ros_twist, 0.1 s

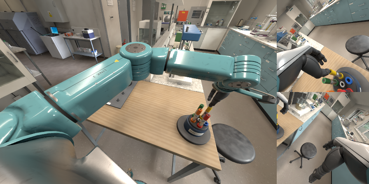R 414 -419 315, 0 0 -100, 100 0 0, 96, tips 15 -12 123, 21 106 124, 4 106 125. L 554 -70 193, 0 0 -100, -100 2 0, 24, tips 16 -28 124, 24 -67 125, 6 -67 125. Base. Head 34 42. Camera 122 47 514, 62 42 -66, 56 -83 0

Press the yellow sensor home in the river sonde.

right_twist: {linear: {x: 0.000, y: 0.000, z: 0.000}, angular: {x: 0.00, y: 0.00, z: 0.00}}
right_gripper: {position: 0.096}
right_thumb: {thumb_x: 0.000, thumb_y: 0.000, thumb_z: 0.000}
right_index: {index_x: 0.000, index_y: 0.000, index_z: 0.000}
right_middle: {middle_x: 0.000, middle_y: 0.000, middle_z: 0.000}
left_twist: {linear: {x: -0.015, y: 0.157, z: 0.103}, angular: {x: 0.01, y: 0.02, z: -0.20}}
left_gripper: {position: 0.030}
left_thumb: {thumb_x: -0.002, thumb_y: -0.010, thumb_z: -0.003}
left_index: {index_x: 0.000, index_y: 0.000, index_z: 0.000}
left_middle: {middle_x: 0.000, middle_y: 0.000, middle_z: 0.000}
cmd_vel: {linear: {x: 0.000, y: 0.000}, angular: {z: 0.00}}
head: {pan: 0.00, tilt: 0.00}
